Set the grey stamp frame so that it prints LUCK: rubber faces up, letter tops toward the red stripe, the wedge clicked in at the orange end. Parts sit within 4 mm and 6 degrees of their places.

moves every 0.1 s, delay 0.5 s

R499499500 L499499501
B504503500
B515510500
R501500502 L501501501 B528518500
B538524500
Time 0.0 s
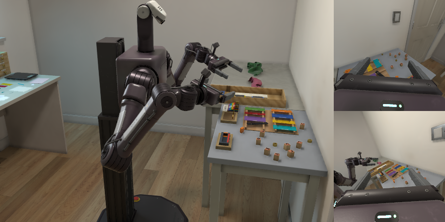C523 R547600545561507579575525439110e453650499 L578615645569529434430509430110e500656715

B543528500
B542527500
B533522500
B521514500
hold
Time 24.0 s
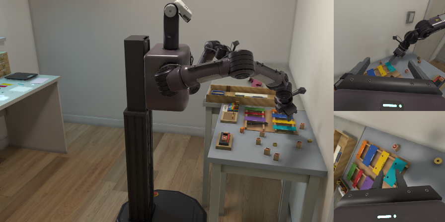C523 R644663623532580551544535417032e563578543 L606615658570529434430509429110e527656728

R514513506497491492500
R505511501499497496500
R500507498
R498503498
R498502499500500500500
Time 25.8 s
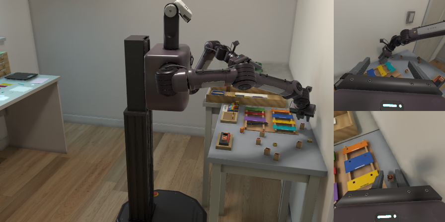C523 R667671632536575556584500446032e571595565 L606615658569529434430509430110e527656728

R498512499500495499500
R498512499
R498508499501499500500
R498504499
hold
hold
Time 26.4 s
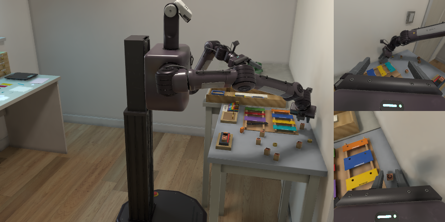C523 R667674632532575558587500451032e571599567 L606615658569529434430509429110e527656728

R498499499500500500467
hold
hold
hold
hold
hold
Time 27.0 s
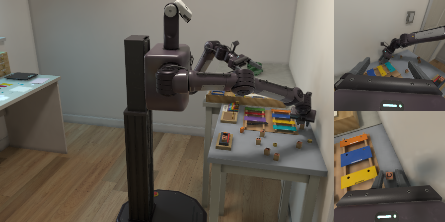C523 R667677632531574559588500453032e571602568 L606615658569529434430509430110e527656728

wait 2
R498492499e500501501
R497483498e500495496
R488473495
R476466492499498500500
R463470486499497500500
R451481483500496500500
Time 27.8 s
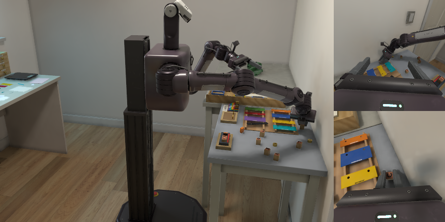C523 R667677632531574559588500453018e571602567 L606615658569529434430509430110e527656728

R446489482501495501500
R445494481500495501500
R444497481500496501500
R444498481500496501500
R444499481500495501500e474497463
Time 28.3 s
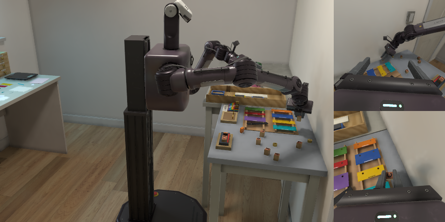C523 R658664628531575559589499454018e569588553 L606615658569529434430509430110e527656728

R445499480500495500500e472500465
R445500480500496500500e469503465
R445500481500496501500e467510465
R445500481500495501500e465511468
R445501481500495501500e462516469
